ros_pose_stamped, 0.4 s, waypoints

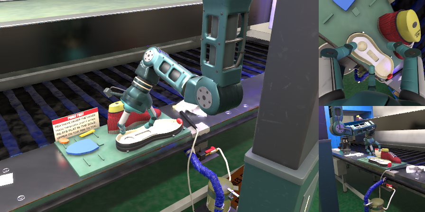R 394 -27 892, 36 -13 -92, 10 -98 18, 82, tips 0 -49 152, 42 24 152, -43 25 153. Base. Camera -250 583 1400, 58 -68 -45, -76 -65 0
pose: {position: {x: 0.3937, y: -0.0274, z: 0.8919}, orientation: {x: 0.978, y: 0.066, z: 0.178, w: 0.081}}
gripper: {position: 0.0819}
thumb: {thumb_x: 0.0000, thumb_y: -0.0494, thumb_z: 0.1524}
index: {index_x: 0.0423, index_y: 0.0244, index_z: 0.1523}
middle: {middle_x: -0.0429, middle_y: 0.0248, middle_z: 0.1526}
base: {forward: 0.0000, left: 0.0000, turn_left: 0.000}

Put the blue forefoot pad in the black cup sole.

pose: {position: {x: 0.4146, y: 0.0027, z: 0.8926}, orientation: {x: 0.910, y: 0.351, z: 0.188, w: 0.112}}
gripper: {position: 0.0822}
thumb: {thumb_x: 0.0000, thumb_y: -0.0492, thumb_z: 0.1524}
index: {index_x: 0.0417, index_y: 0.0242, index_z: 0.1525}
middle: {middle_x: -0.0430, middle_y: 0.0253, middle_z: 0.1523}
